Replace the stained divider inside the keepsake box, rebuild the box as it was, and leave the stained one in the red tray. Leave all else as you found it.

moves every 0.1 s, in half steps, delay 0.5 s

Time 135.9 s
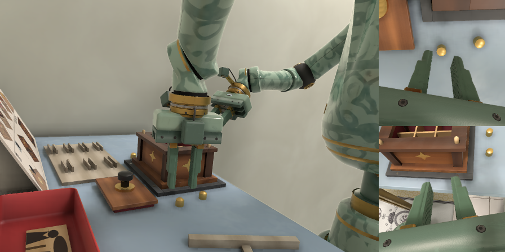C510 R518534434445562444428499570026e605493510 L504550366500600500597500526027e515456307

hold
L500506500
hold
L500502500500500500473
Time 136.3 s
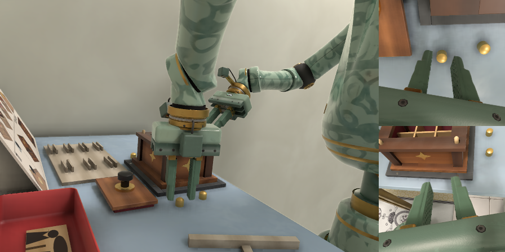C510 R518534434445562444428499570026e605493510 L504556366500600500597500526027e514458309

hold
hold
hold
hold
hold
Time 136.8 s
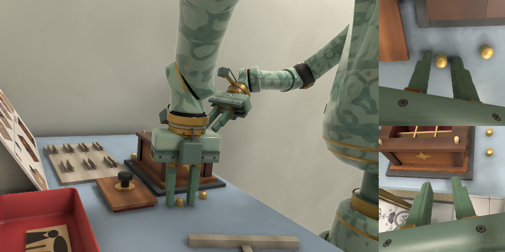C510 R518534434445562444428499570026e605493510 L504558366500600500597500526027e514459309

L500490500
L500476502
L498452510e501476492
L495434519e499470494
L485420540e488468508
L478420557e477472527
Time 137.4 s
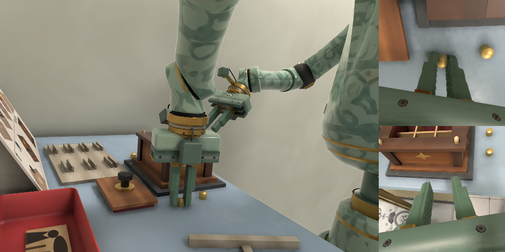C510 R518534434445562444428499570026e605493510 L504557366500600500597500526013e514459309

L475432567
L475448563
L482466546
L489480529
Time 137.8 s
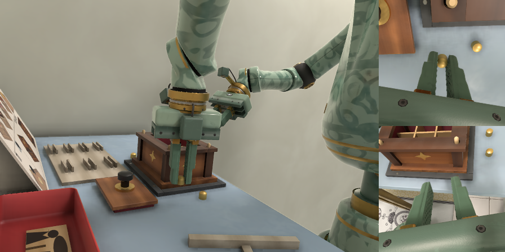C510 R518534434445562444428499570026e605493510 L502544370500600501597500526013e513453308

L496492513
L497498504
hold
hold
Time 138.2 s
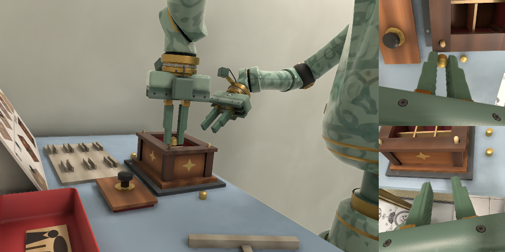C510 R518534434445562444428500570026e605493510 L497532382500600500597500526013e508450316

L500510500
L500520500
L500526500
L500528500
L500524500
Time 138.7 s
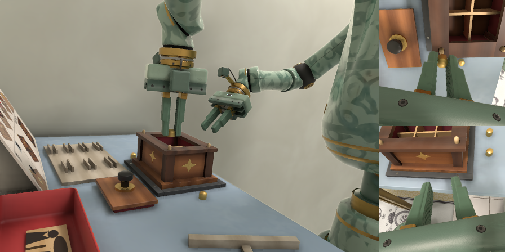C510 R518534434445562444428499570026e605493510 L497531384500600500597500526013e507449318

L502520500
L502512500
hold
hold
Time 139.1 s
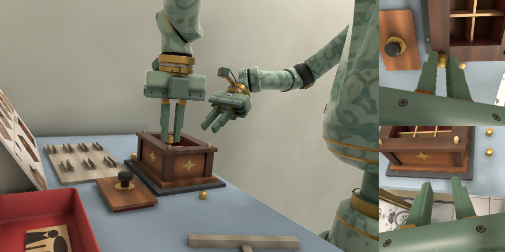C510 R518534434445562444428499570026e605493510 L496535384500600500597499526013e507451319

L500516500
L500524500
L502532498
L502538498
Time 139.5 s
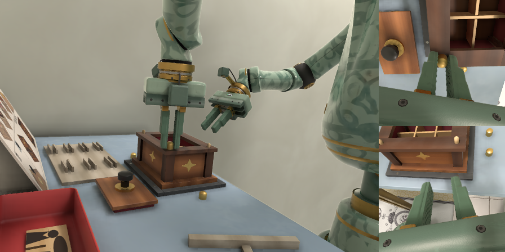C510 R518534434445562444428499570026e605493510 L496537384500600500597500526013e507452319

L502538498
hold
L500528498
L500520498
L502510498
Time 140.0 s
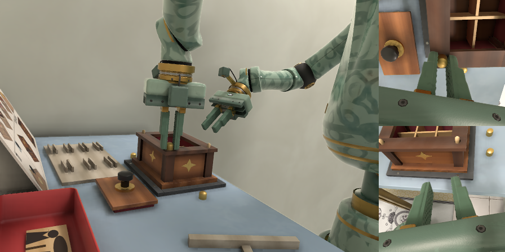C510 R518534434445561444428499570026e605493509 L496538385499600501597500525014e506453320

L502504498
L502502498
hold
hold
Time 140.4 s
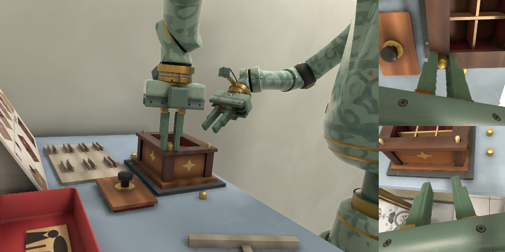C510 R518534434445561444428499570026e605493509 L496538385500600500597500526013e506453320

hold
L500502500500500500513
hold
hold
hold
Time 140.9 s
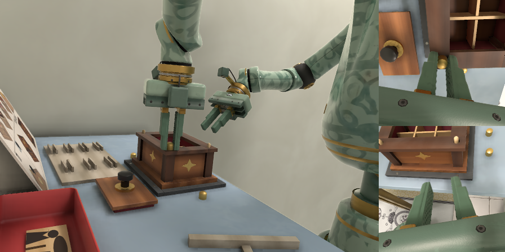C510 R518534434445562444428499570026e605493510 L496538385500600500597500526013e507453320

L502492500
L502476498
L505450497
L511436494
L542458481
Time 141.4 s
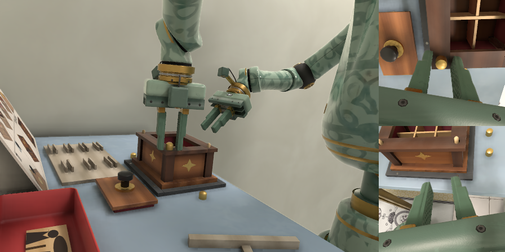C510 R518534434445562444428499570026e605493510 L496538384500600501597500526026e507453319

L571498465
L579548463
L566582469e510528490
L544592479e501530506
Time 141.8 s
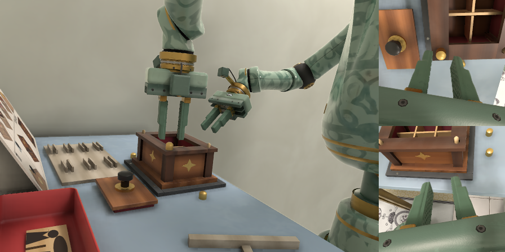C510 R518534434445562444428499570026e605493510 L497529384500600501597500526026e508449316

L524586488
L511564496
L504542499
L500520500
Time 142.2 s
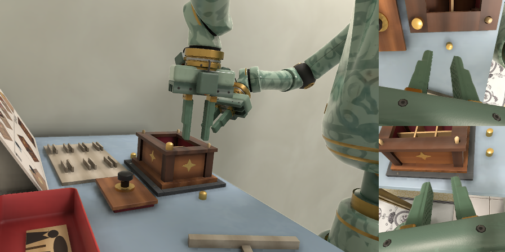C510 R518534434445562444428499570026e605493510 L510533378500600501597500526026e511450311

hold
hold
hold
L500510500
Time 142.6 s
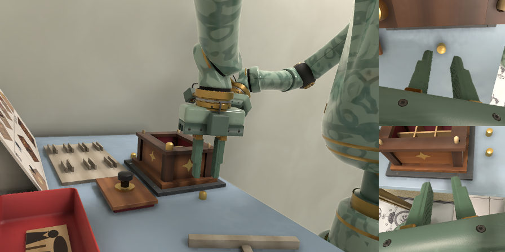C510 R518534434445562444428499570026e605493510 L515549376500600500597500526026e511457314

L500520500
L500530500
L500532500500502500500
L500530498
L502524500
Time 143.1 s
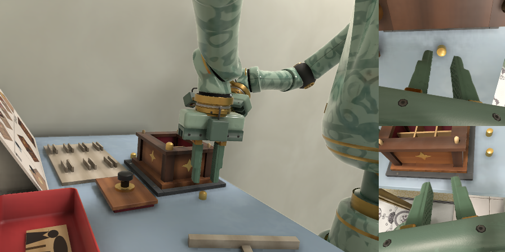C510 R518534434445562444428499570026e605493509 L515550376500600501597500526026e511458314

L502516500
hold
hold
L500500500500500500474
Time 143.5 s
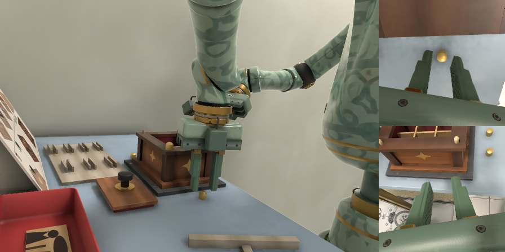C510 R518534434445562444428499570026e605493510 L514555376500600500597500525026e510461316

hold
hold
hold
hold
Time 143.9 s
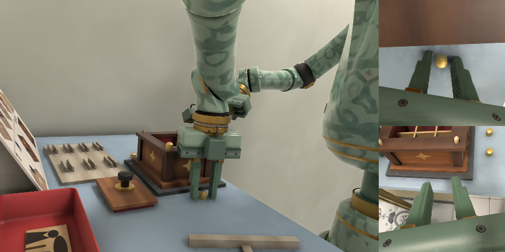C510 R518534434445562444428499570026e605493510 L515558376500600500597500525026e510462316

hold
L502490500
L502474500
L501450506
L501428516
L505414541
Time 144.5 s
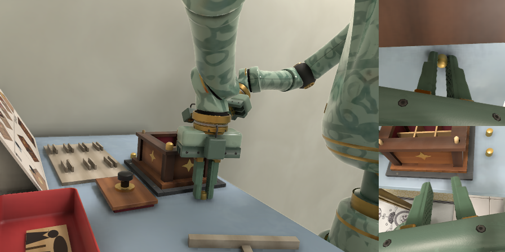C510 R518534434445562444428499570026e605493510 L515558376500600500597500525013e510462316

L508414562
L510430575e465470563
L510450575e466474571
L508470558
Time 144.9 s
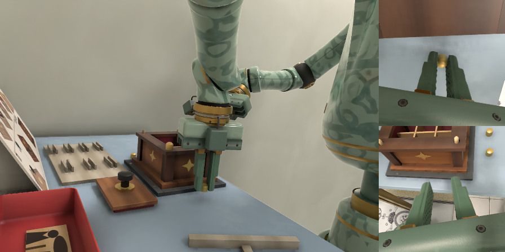C510 R518534434445562444428499570026e605493510 L515550377500600501597500525013e510457314

L506484537
L503496517
hold
hold
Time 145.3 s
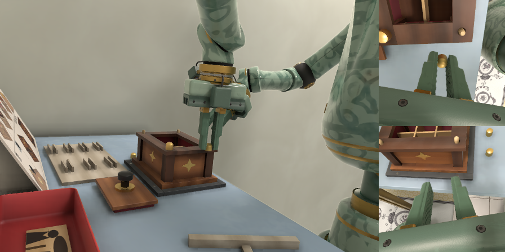C510 R518534434445562444428500570026e605493510 L516534389500600500597500525013e504451325

hold
L500512500
L498522500
L500528500
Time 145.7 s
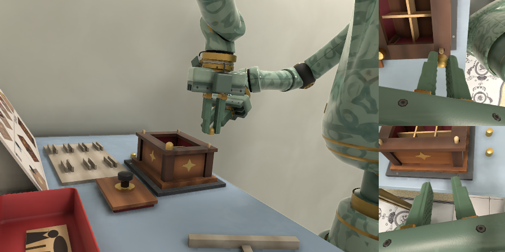C510 R518534434445562444428499570026e605493509 L517530396500600500597500525013e502451330

L500526500
L500524498
L500520500
L500514500
hold
